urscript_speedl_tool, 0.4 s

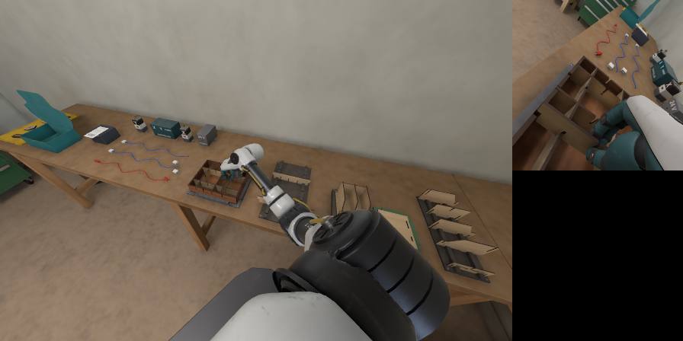R -130 633 546, -6 100 6, -95 -7 30, 0, tips 15 40 124, 23 54 126, 6 54 125, -10 43 56, -22 42 51. Base. Head -42 46. Camera 704, 0 72 69, 100 0 0

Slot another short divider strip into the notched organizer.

speedl(in_tool([0.005, -0.002, 0.028, 0.01, -0.03, 0.00]), a=5)
rq_move(255)
set_thumb([0.000, 0.000, 0.000])
set_index([0.000, 0.000, 0.000])
set_middle([0.000, 0.000, 0.000])
set_ring([0.000, 0.000, 0.000])
set_little([0.000, 0.000, 0.000])
set_base([0.000, 0.000, 0.000])
set_head([0.00, 0.00])
